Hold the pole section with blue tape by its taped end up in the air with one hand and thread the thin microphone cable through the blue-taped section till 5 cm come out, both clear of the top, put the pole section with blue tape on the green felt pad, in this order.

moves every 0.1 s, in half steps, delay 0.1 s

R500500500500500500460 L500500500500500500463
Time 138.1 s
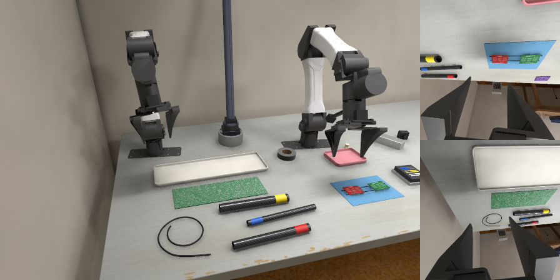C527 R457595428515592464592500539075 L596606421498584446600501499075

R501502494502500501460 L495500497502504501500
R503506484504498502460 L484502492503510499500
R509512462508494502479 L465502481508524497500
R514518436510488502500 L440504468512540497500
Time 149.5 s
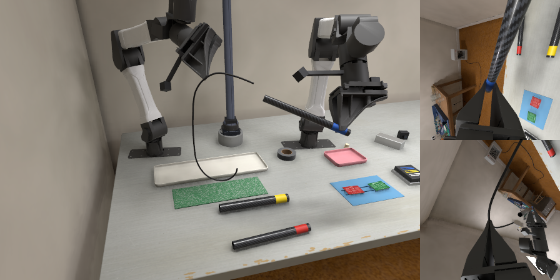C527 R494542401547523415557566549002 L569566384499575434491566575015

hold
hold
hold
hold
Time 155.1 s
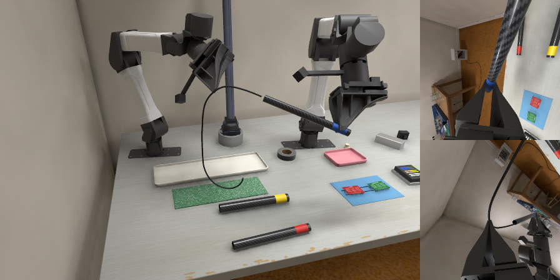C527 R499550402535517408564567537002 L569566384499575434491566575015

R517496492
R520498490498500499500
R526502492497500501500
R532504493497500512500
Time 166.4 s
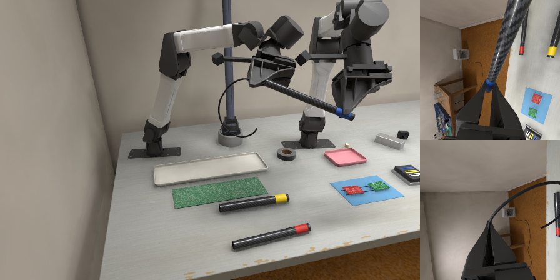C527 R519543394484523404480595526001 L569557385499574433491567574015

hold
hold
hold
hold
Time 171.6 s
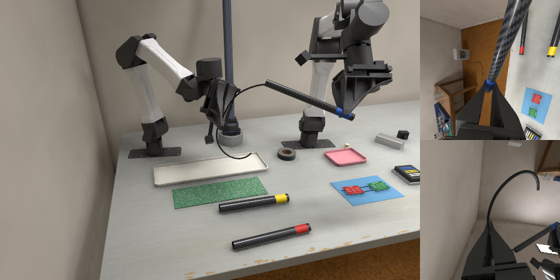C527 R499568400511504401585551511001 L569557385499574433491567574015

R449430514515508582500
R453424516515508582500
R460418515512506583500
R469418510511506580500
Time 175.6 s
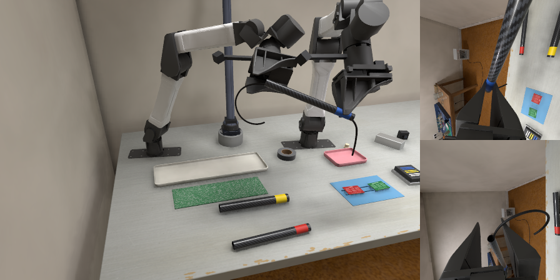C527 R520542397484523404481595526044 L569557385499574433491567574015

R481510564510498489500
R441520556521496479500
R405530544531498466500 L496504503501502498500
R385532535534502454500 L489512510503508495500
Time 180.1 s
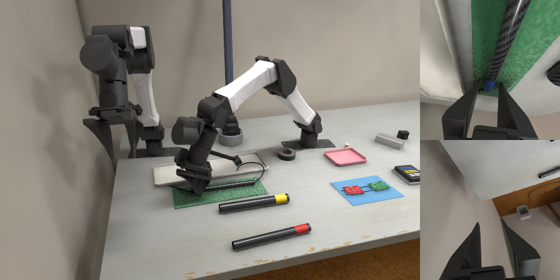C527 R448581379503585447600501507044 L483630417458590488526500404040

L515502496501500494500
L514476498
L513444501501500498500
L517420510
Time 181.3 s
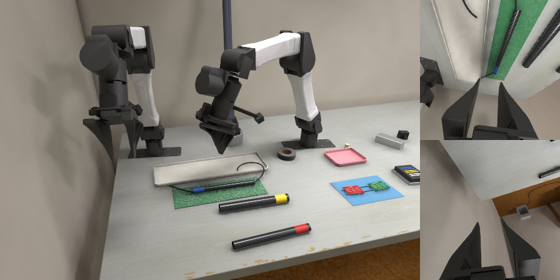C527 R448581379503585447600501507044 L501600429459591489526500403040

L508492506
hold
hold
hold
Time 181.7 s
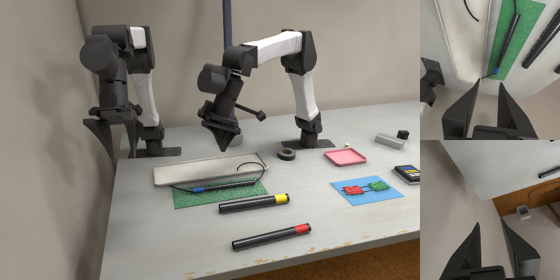C527 R448581379503585447600501507044 L502599429459591489526500403040

hold
hold
hold
hold
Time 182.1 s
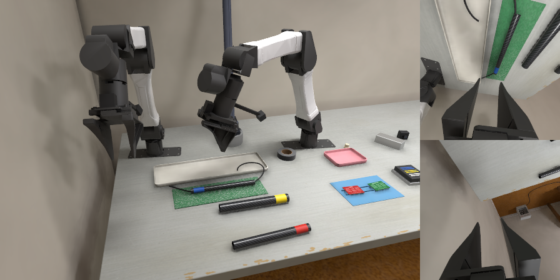C527 R448581379503585447600501507044 L502599429459591489526500403040

hold
hold
hold
hold
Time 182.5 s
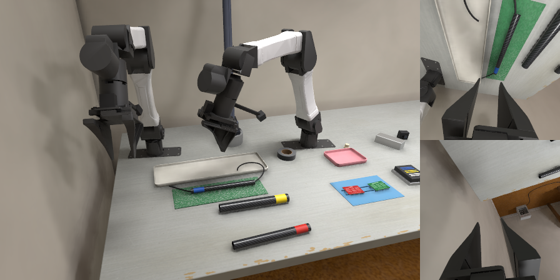C527 R448581379503585447600501507044 L502599429459591489526500403040

done
